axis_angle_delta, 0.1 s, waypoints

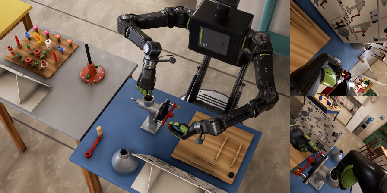R 551 -124 1069, 0 6 -100, 99 15 1, 0, tips 21 44 80, 17 48 125, 6 44 74, -10 40 67, -22 38 60. L 606 12 969, 0 -100 1, -17 1 99, 5, tips 14 -32 124, 24 -53 125, 6 -51 125, -10 -43 56, -22 -41 51. Base. Camera 1481 428 2475, -51 -32 -80, -49 87 -3

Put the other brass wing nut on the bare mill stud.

right position: 0.0 0.1 0.0; gripper: 0.0; thumb: 0.0 0.1 0.1; index: 0.0 0.0 0.0; middle: 0.0 0.0 0.0; ring: 0.0 0.0 0.1; little: 0.0 0.0 0.0
left position: 0.2 -0.3 -0.1; rotation: -0.14 -0.07 0.99 0.9; gripper: 0.0; thumb: 0.2 -1.7 -0.6; index: -0.2 0.8 -0.3; middle: -0.1 0.8 -0.4; ring: 0.0 0.0 0.0; little: 0.1 0.2 0.2
base: 0.0 0.0 0.0
